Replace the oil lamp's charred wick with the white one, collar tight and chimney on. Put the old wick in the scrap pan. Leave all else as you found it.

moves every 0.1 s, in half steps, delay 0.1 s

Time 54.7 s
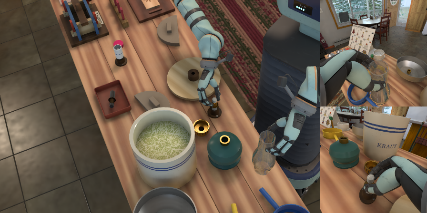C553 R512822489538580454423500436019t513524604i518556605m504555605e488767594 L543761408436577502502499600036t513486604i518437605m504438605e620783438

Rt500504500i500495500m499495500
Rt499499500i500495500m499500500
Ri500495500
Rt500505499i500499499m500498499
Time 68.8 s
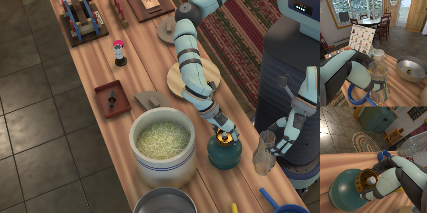C553 R517807443499600501569501427050t513505605i518569605m503568605e492752534 L543761408436577502502499600036t512486605i518437605m503438605e620783438

R498502505498602501500
R498502505499598498500
R498502505500600500500
R498502505498606501500
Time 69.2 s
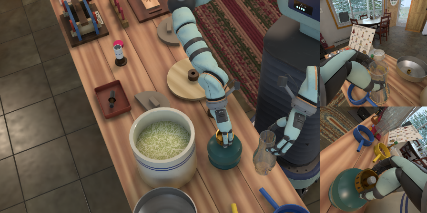C553 R517807443500600501500501400050t513505605i518569605m503568605e490743534 L543761408436577502502499600036t512486605i518437605m503438605e620783438

R498502505498608501500
R498502507498610501500
R500502506499610503500e569498416
R500502506501610502500
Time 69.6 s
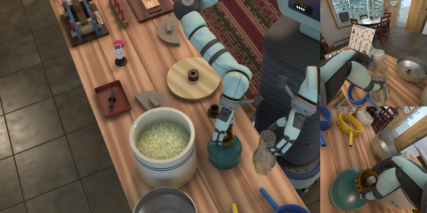C553 R517808443501600500427501432050t513505605i518568605m503567605e498743523 L543761408436577501502499600036t512486605i518437605m503438605e620783438

R500500506501592502500
R500500506501566502500
R500500506501538502500
R500500506500516500500
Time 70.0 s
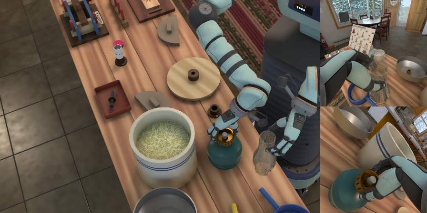C553 R516808443500600500401500485050t512505605i518568605m503567605e507741514 L543761408436577502502499600036t512486605i518437605m503438605e620783438

hold
Lt503488498i499507499
Rt502516499i499491499m501495499
R500500506500498500500t501507500i499496500m500498500
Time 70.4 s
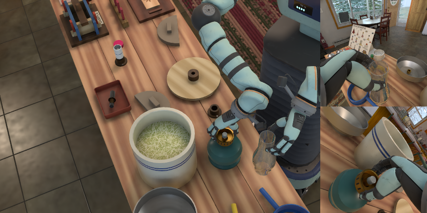C553 R516808443500600500401500489050t512505605i518568605m503567605e508741513 L543761408436577502502499600036t513486605i517437605m503438605e620783438

R500498506500496500500t500499500i500501500m500501500
hold
R502498506500498500500t499499500i500502500m500502500
R502496506500484500500t500498500i500502500m500502500 Lt500488498
